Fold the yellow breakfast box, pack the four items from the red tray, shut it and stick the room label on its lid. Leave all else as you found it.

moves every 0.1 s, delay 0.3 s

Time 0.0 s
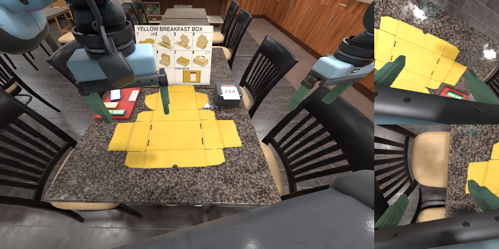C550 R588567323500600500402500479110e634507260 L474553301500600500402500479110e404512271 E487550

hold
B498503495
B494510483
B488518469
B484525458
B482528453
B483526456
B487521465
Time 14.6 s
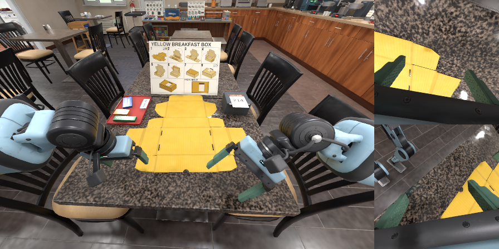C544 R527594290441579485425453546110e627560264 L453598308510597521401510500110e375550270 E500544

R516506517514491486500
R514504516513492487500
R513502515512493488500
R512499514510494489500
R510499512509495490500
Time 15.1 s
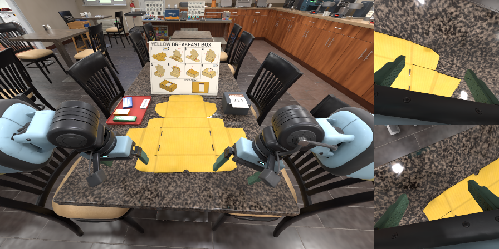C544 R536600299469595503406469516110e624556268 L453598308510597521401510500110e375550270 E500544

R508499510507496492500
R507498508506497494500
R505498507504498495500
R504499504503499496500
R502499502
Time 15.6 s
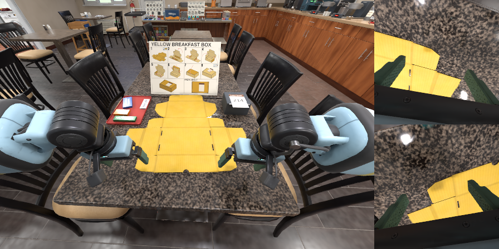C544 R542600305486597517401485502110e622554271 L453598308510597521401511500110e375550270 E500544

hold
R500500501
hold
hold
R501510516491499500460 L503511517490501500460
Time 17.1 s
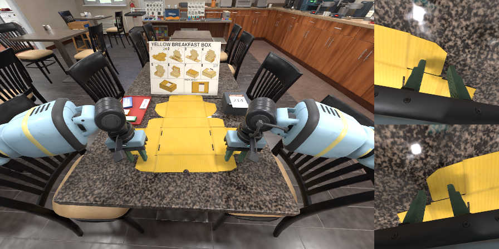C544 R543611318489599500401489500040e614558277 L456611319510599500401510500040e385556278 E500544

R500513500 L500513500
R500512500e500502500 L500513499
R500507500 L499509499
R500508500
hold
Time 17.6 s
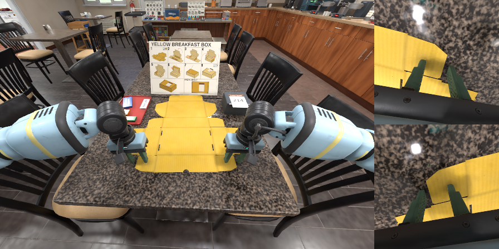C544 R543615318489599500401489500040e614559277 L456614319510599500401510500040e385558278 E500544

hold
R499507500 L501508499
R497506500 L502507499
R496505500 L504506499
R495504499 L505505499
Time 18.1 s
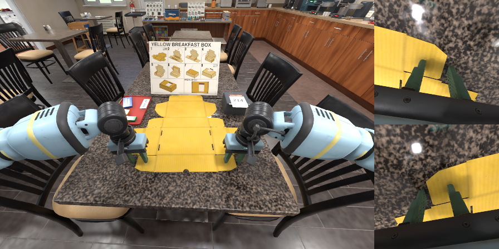C544 R543615318490600501400490500040e614559278 L456614319509600501400509500040e385558279 E500544

R493504499 L506504499
R492503499 L507503499
R492502499 L508502499
R493501500 L507501499
R495500500 L505500499
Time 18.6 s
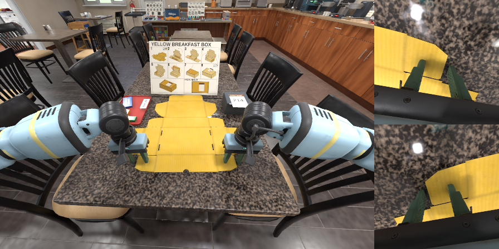C544 R542615318491600500400491500041e613559278 L456614319508600500400508499041e386557279 E500544

R496499500 L504499499
R496496500 L504495499
R496492498 L504492499e500494501
R496493492 L504494493
R497497486 L503497486
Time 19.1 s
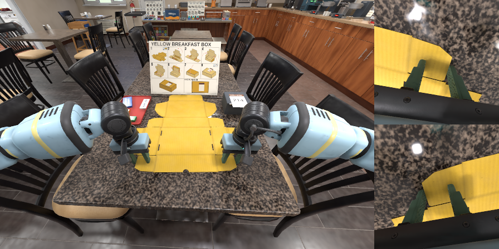C544 R541615317491600500400491500041e612559278 L458614318509600500400509499041e387557279 E500544

R497500483 L503499482
R497498483 L504498483
R495492489 L506492489
R493485496 L508485496
R488481499 L512480499500501498500
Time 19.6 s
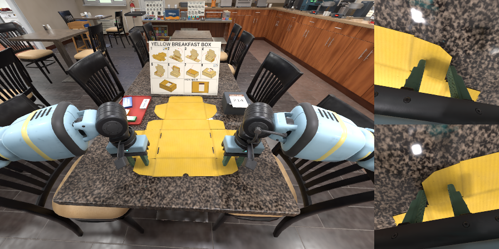C544 R541613312491600500400491500041e615558276 L458612313509600500400509499041e384556277 E500544

R484480499500500504500 L516479500500501496500
R479481499500499507500 L520481500500500494500
R476485499500499508500 L524485500500500492500e505496505
R473490499499500512500 L527489500500500488500e504500503
R472495499499500515500 L528495500499501485500e501507500
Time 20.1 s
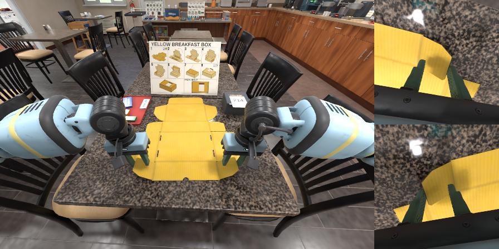C544 R537603310489599501401489501041e613555279 L462603311511599500401511500042e386553280 E500544

R473501499499499517500 L527501500499501483500
R474506499499499517500 L525506500499500483500
R477512499499500516500 L523511500499500484500
R479517499499500513500 L521516500499500487500
R482521500499500507500e496514499 L518521500499500493500
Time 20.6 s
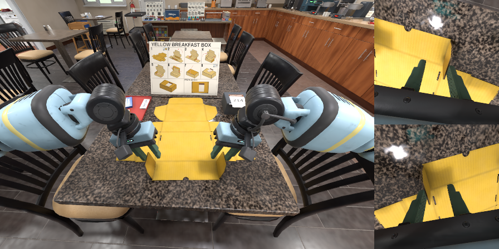C544 R524595311467594501406467499039e612557280 L474595312533594501406533500040e387554280 E500544

R483513500e492506504 L517513500
R486515499 L514515499
R489517500500500499500 L511518499500500501500
R493518500500500498500 L508518500500500502500
R495517500500500498500 L506516500500500502500
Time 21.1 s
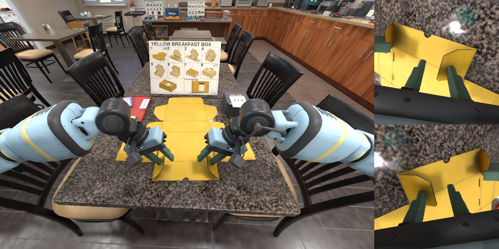C544 R514603310454589500411454500040e609564280 L485602311546589500411546500040e390562280 E500544

R497511500 L503511500
hold
hold
R504486500500500500500 L495486500500500501500
R511471500500500499500 L489471500500500502500e493481500
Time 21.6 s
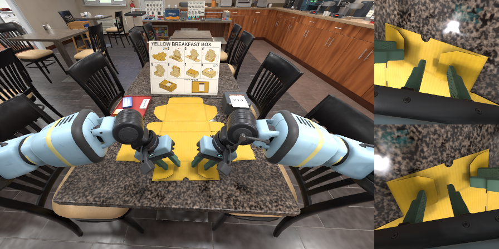C544 R511610310456590500410456500040e606566281 L488609311544590500410544500040e393565282 E500544

R518465500500500495500 L482465500500500505500e493475501
R524468501500500490500 L476468501500500509500e495473502
R535474508500500485500 L464473507499500514500
R546480516500500483500 L454480515499500517500
R551490526500500486500 L450490525500500514500
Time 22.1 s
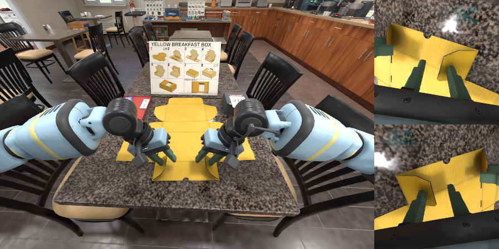C544 R517599310461592500408461500040e609558281 L482598311538592500408538500040e390555282 E500544

R551500533500500490500 L449500533500500510500
R550512535500500493500 L449513535500500507500
R548522533500500495500e510502492 L451523533500500505500e490503492
R545530530500500496500e509505492 L454530529500501504500
R541533528500500497500 L459532526500500503500
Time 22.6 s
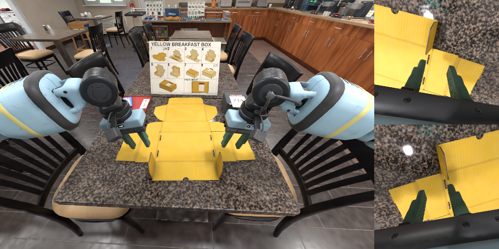C544 R542592322484599500401484500040e614551278 L457592323516599500401516500040e385549279 E500544

R531532521 L470533519500500502500
R517529512501500499500 L482530512
R507525505501500499500 L493526506
R500521501 L499521502
R498513500 L501513500
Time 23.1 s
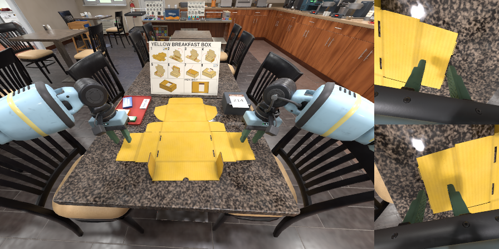C544 R563609336489599499401489500040e617556275 L436608337511599499401511500040e383554276 E500544

hold
hold
R497504500 L503505500
R495504500 L504504500
R493503500 L506503500
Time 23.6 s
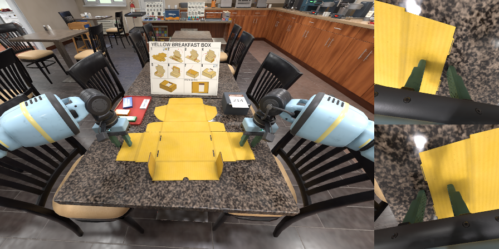C544 R564615337490600500400490500040e616558276 L435614338510599500401510500040e383556277 E500544

R491502500 L507502500
R491502500 L508502500
R492501500 L508501499
R494500500 L506500499
R496499500 L503499500500500499500
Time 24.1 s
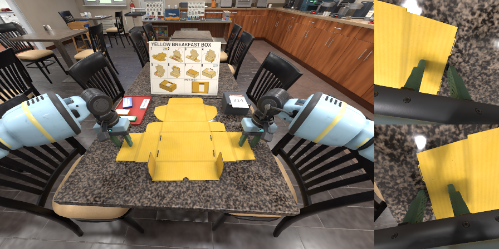C544 R562615337491600500400491500041e615558277 L436614338509600500400509500041e384556278 E500544

R496495500 L503495500
R495491500 L504491500
R494486500 L506486500
R492482499 L508482500
R487479499500500502500 L513478500500500498500
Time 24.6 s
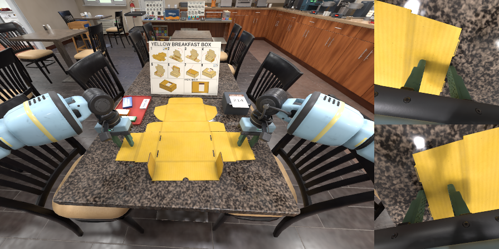C544 R561614337491600500400491500041e615557277 L437613338509600500400509500041e384556277 E500544

R483477500500500504500 L517477500500500496500e504490505
R478479500500499506500 L521479500500501494500e504492504
R475483500500499508500 L525483500500501492500e505497504
R472487500500499512500 L528487500500500489500e504501503
R471492500500499515500 L529492500500500486500e501506500
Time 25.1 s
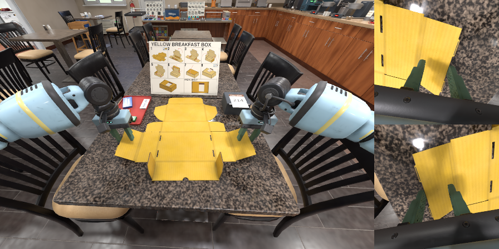C544 R557603337489599500401489501041e613553279 L441603338511599500401511499042e386551280 E500544

R471498500500500516500 L528498500500501483500e499510498
R475502500499500516500 L525502500499501483500e498511497
R484505500499500511500 L515505500499500489500
hold
hold
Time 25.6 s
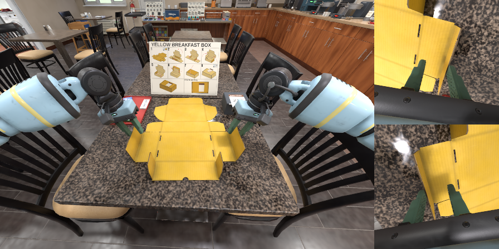C544 R544596337467595501405467500040e612555280 L454595338533594501406533500040e386553280 E500544

hold
R508501509502500492500 L493501509501499508500
R513497520505501484500 L487497520503499517500
R505499537510502483500 L495499536508498517500
R495506547513503486500 L504506547513497514500
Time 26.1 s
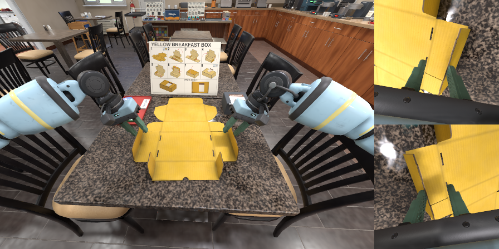C544 R542596338462593500407462500039e611555280 L456595338538593501407538500040e387553281 E500544

R494519546512503490500 L505519546512498511500
R498530538509502493500 L502530538509498507500
R500534524 L500534524505499504500e516511506
R500531512502500499500 L500532512e509511502
R499526504 L501526504501500500500e504511500
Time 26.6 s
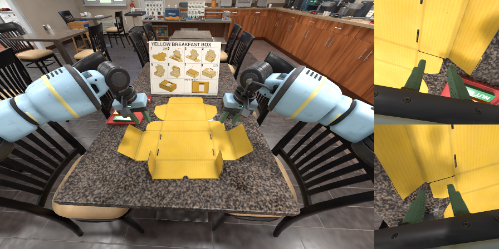C544 R543601358488598518401487500040e597553289 L455600359512598517401512500040e402552289 E500544

R498521501 L502521501
R499512500 L500512500
hold
hold
R498504501 L502504501
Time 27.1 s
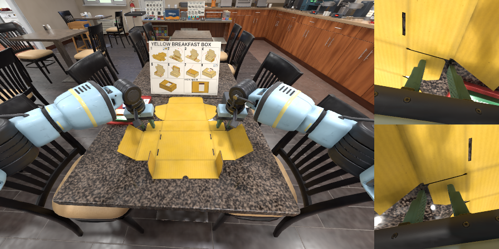C544 R543614363490597521401489500040e594558289 L456614364510597520401510500040e405556290 E500544

R496503502 L503504502
R494503502 L505503502
R493502503 L507502503
R493502503 L507502504
R493501503 L507501504
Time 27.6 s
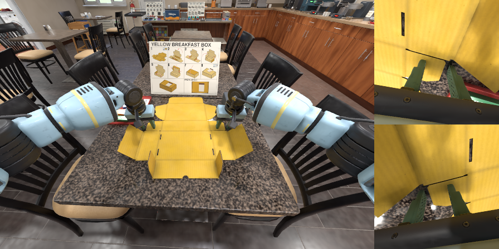C544 R543615363491597521400490500041e593558290 L456614364509598520400509499041e406556291 E500544

L504500503
R496499502 L504499501
R496496501 L504495501
R496491501 L504491500
R494485500 L506485500
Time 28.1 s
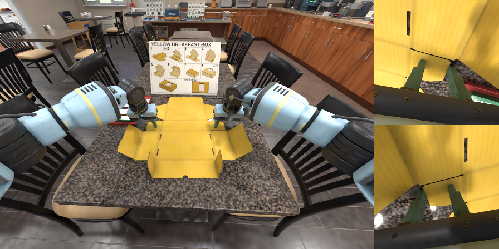C544 R541614364491597520400491500041e591558290 L457614365509598520400509499041e408556291 E500544

R492482499 L508482500
R488480499500500502500 L513480500500501498500
R484479500500500504500 L517479499500501496500
R479481500500500506500 L522480499500500494500
R475484499500500508500 L525485500500500492500
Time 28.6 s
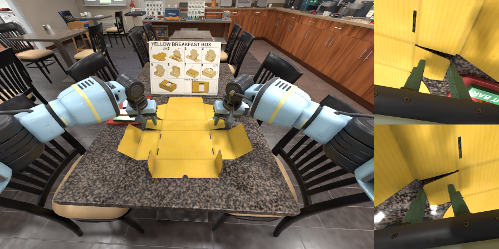C544 R540608364491597521400491500041e590555291 L458607365509598520400509500041e408553292 E500544

R472489499500499511500 L528490500500501488500e503499501
R472496499499499514500 L528496500499501485500
R473502500499500517500 L527501500499500484500
R475507500499500517500 L525506500499500483500
R478512499498500515500 L523512500499500484500
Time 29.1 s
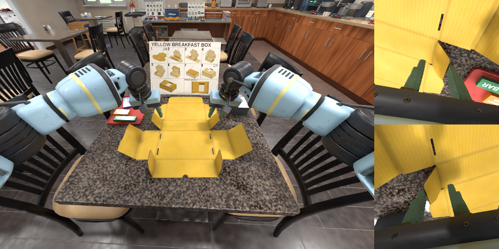C544 R530597365479595522402478500040e588553293 L469596365521595521402522500041e410550293 E500544

R480517499498500513500 L520516500499500487500
R482522500499500508500 L518520500
R483513501 L517512500500500497500
R486513499500500500500 L514515499500500500500
R489517499500500498500 L511518500500500501500
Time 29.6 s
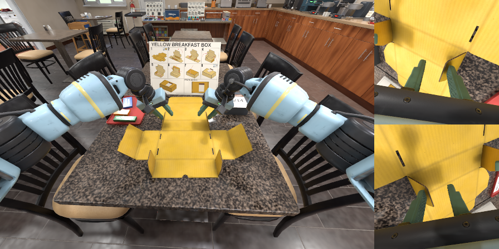C544 R518600364455587521411454501040e588560291 L481599365545587520411546500040e411558292 E500544

R492519500500500498500 L508519500500500502500
R495518500500500498500 L505517500500500502500
R498510501 L503510500
L501504499
hold
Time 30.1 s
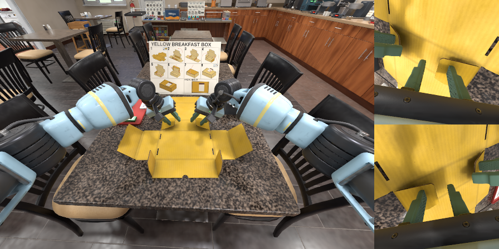C544 R511608364456587521411455500040e582563292 L487607365544588520410545500040e416562293 E500544

hold
R504488500 L496488500
R508475500500500499500 L491475500500500501500e493485502
R513469500500500497500 L487469501500500504500e492478501
R518472500500500493500 L483471500500500507500
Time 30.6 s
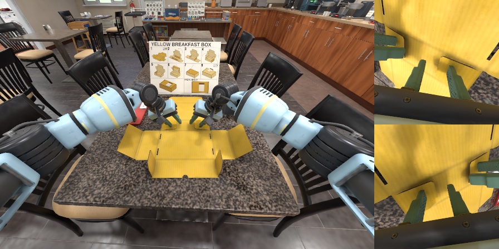C544 R511610364457588521410456500040e583563292 L487609364543588520410544500040e416561293 E500544

R526472501500500488500 L474472501500500512500
R530473501500500484500 L469474501500500516500
R522483500500500488500 L479483500500500511500
L493495499499500504500
R501501500
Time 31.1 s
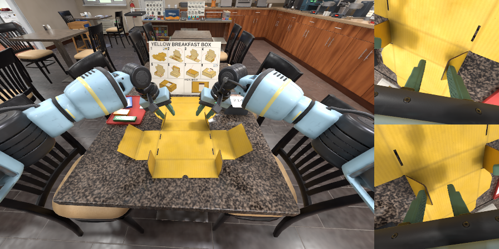C544 R521594364470593521405469500040e586551293 L477593365530593521405531500040e413549294 E500544

L500500501
hold
hold
R493501496495515501540 L503499476500500502540
R485501492491529502500 L505499452500500505540e472496490
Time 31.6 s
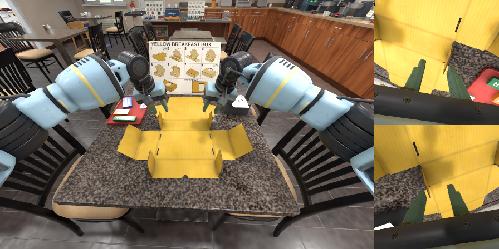C544 R525591364477595521403476500040e586549293 L473590365524595520403524500040e413548294 E500544

R481500490489535503500e483495504 L504499441500500506540
R481501490488537503500 L505498439500500505540
R481501490488538503500 L506499439500500505534
R481502489488538503500 L506500438499500506500
R481501489489538503500 L506499437499500506500
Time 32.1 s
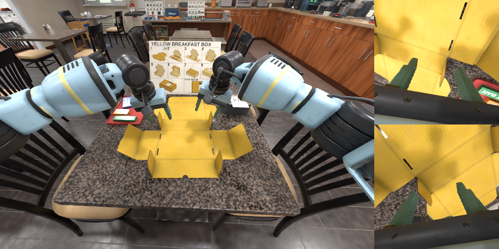C544 R519591361481597517413476543080e579548295 L475590345517596521402518500083e402546290 E500544

R480502489489537503500 L506498438499500506500e499493500
R477512489489535502500 L509507443499500506500e507496504
R472526490490532502500 L514519451499500506500e519504509
R472537492492525502500 L516527465499500505500
R476543494494518502500 L514531477499500504500
